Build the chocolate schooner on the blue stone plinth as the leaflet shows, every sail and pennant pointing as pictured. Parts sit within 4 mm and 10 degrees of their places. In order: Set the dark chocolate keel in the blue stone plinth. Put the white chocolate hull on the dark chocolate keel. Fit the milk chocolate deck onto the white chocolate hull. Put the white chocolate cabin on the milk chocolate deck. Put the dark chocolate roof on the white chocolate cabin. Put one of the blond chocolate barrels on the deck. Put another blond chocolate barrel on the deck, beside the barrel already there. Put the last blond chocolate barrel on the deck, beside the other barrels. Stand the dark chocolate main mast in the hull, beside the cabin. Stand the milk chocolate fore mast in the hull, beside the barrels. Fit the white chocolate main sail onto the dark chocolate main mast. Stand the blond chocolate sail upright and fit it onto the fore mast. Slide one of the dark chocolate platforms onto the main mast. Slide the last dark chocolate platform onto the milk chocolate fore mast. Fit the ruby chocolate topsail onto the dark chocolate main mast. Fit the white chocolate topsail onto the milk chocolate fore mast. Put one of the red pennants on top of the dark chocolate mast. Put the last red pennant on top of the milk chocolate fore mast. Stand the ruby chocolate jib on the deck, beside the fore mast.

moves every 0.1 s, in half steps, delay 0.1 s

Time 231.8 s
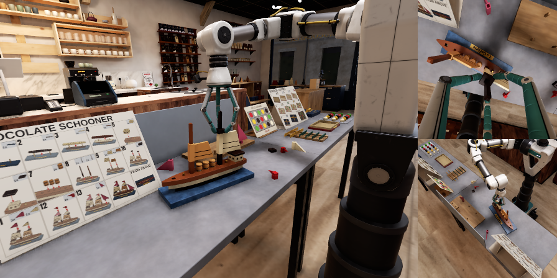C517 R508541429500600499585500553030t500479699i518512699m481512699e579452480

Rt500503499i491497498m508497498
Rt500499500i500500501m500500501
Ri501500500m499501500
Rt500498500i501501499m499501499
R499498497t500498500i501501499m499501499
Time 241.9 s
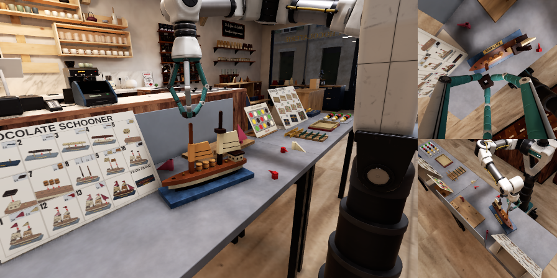C517 R485523408500600500589500454027t500479699i513508697m480512699e556441462

R501508498
hold
hold
hold
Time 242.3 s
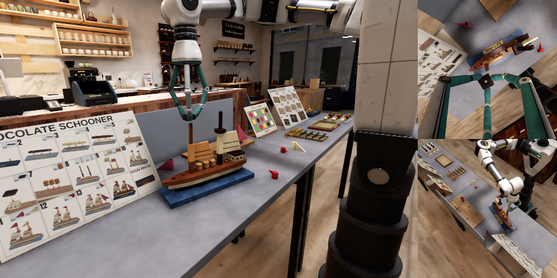C517 R485524408500600500589500454027t500479699i513508697m480512699e556441461

hold
R500500500
R501502506499498502500
R501504510
R503504511501498503500
R503502511501498503500
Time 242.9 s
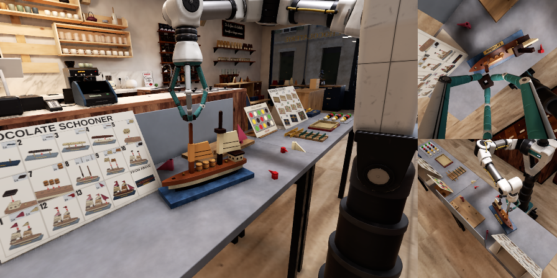C517 R485525410498600500589501455027t500479699i513508697m480512699e557442463

R503502511
R503502511499498502500
R503504511499496502500
R501504510
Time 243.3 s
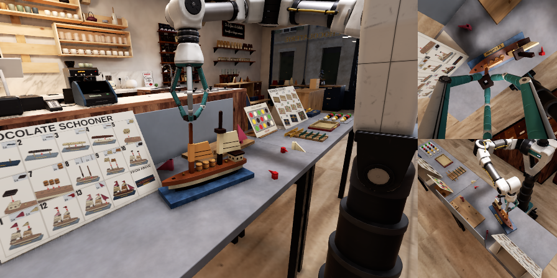C517 R485526412497600499590502456027t500479699i513508697m480512699e559443465

R501504510499498502500
R502504508499498502500
R501506506
R501506503
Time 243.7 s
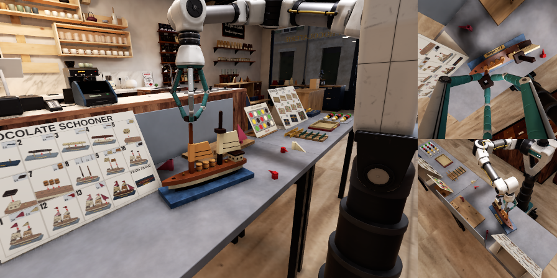C517 R485527414497600498590502457027t500479699i513508697m480512699e560444466

R501506498
R499506497
R499506497
R499506497
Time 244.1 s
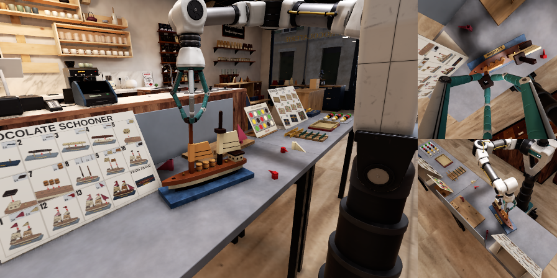C517 R485528415496600498591503458027t500479699i513508697m480512699e560444466

R499508497
R500510496
R500508496
R500506496
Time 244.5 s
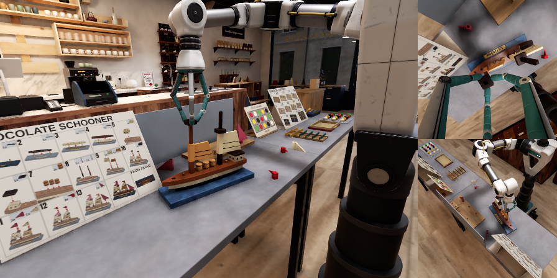C517 R485530415496600498591503458027t500479699i513508697m480512699e560445466

hold
hold
hold
R499512497
R498528496
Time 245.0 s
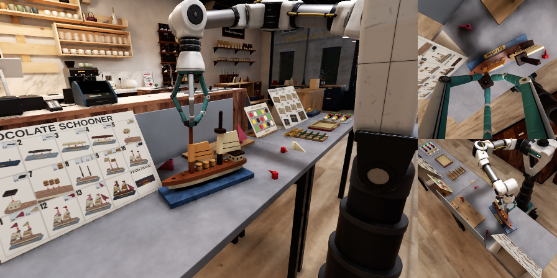C517 R485530414496600498591503458027t500479699i513508697m480512699e560446466

R496550495502500497500
R493562496503502495500i499498499
R494560494
R496550495
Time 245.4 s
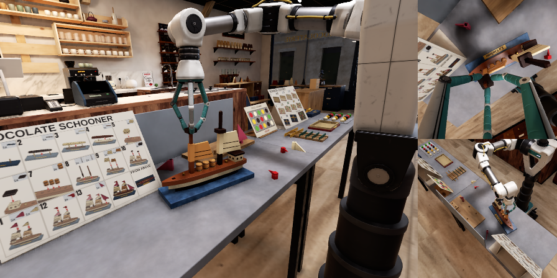C517 R485539414498600499590501457027t500479699i513507697m480512699e557451465

R498534496503500499500
R499522497
hold
hold
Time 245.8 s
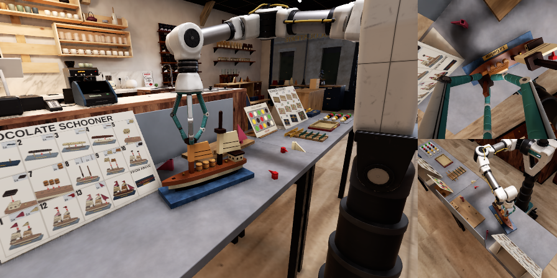C517 R484545414499600500590501457027t500479699i514507697m481511699e555453465

hold
Rt500506498i498498499m506493498
Rt500502500i499499500m502498500
Rt500499500i501500500m499500500
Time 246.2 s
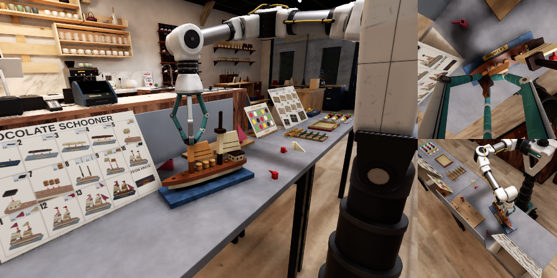C517 R484545414499600500590501457027t500479699i514507697m481512699e555453465

Rt500499500i501501500m499501500
Rt500498500i502501500m498501500
Rt500498500i503502500m498501500
Rt500496500i504502500m497501500
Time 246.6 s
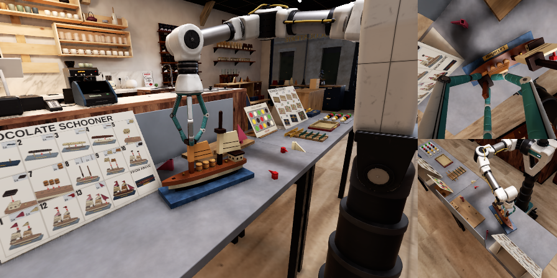C517 R484545414499600500590501457031t500477699i515508697m478513699e555453465

Ri505503501
Rt500497500i506504501
Ri505503501
Ri504503501
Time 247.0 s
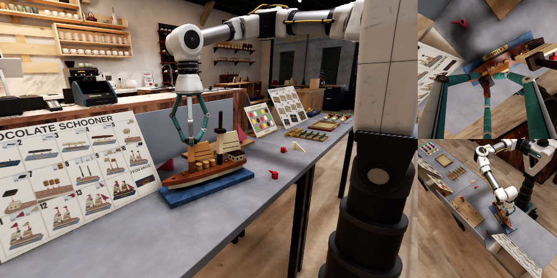C517 R484545414499600500590501457040t500472699i521512698m476514699e555453465

Ri502502501
R499494497
R499480497t500499501
R500460496
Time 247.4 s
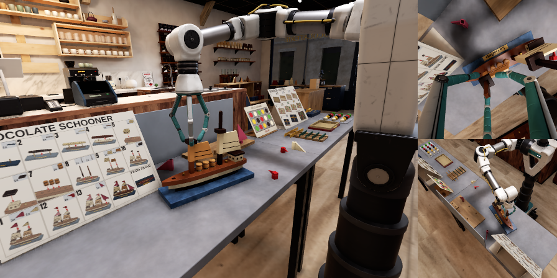C517 R484544414499600500590501457044t500471700i524514699m476514699e555453465

R502432497
R502408497i501500501
R499398502500504500500
R496404507499510497500
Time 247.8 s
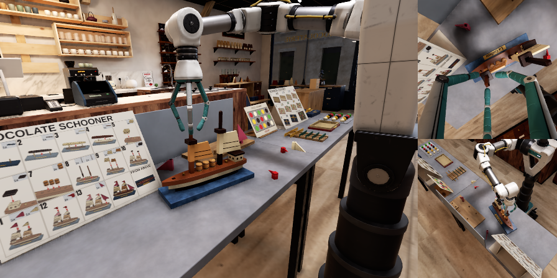C517 R484531414499600500590501457044t500471700i525514700m476514699e557446464

R486436522499518497500
R474472538499524497500e502486497
R462518561500532500500e498514503
R451552578500536500500e491534504
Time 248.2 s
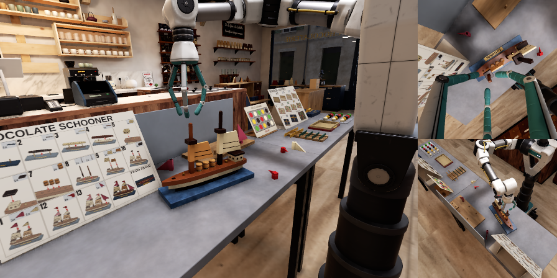C517 R481524420500600500584500445044t500471700i525514700m476514699e558443464

R446578589500542500500
R443586594500544500500
R440588595502546501500
R441588593502546501500
